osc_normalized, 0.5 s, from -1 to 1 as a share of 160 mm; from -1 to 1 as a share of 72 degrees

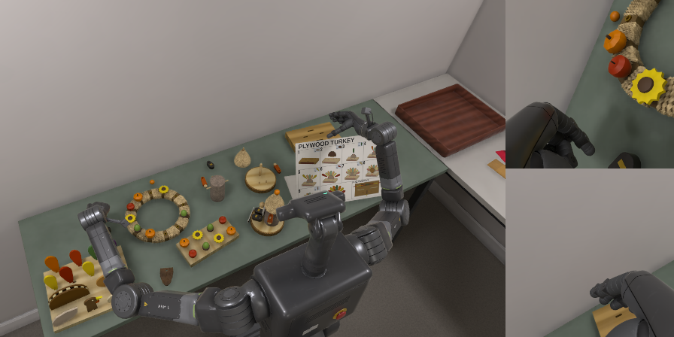R 509 -429 334, 52 63 -57, 77 -64 0, 96, tips 15 -12 123, 21 106 124, 4 106 125, -13 107 122, -28 104 102. L 637 466 57, 12 23 -97, -89 46 0, 20, tips 15 -22 124, 15 -71 126, 6 -43 74, -10 -40 66, -22 -39 60. Base. Camera -326 443 1374, 55 -36 -75, -47 -88 7

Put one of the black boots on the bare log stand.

[0.000, 0.000, 0.000, 0.000, 0.000, 0.000, -1.00, 0.000, 0.000, 0.000, 0.000, 0.000, 0.000, 0.000, 0.000, 0.000, 0.000, 0.000, 0.000, 0.000, 0.000, 0.000, 0.006, 0.016, -0.160, 0.000, 0.000, 0.000, 0.59, 0.000, 0.000, 0.000, 0.000, 0.000, 0.000, 0.000, 0.000, 0.000, 0.000, 0.000, 0.000, 0.000, 0.000, 0.000, 0.000, 0.000, 0.000]
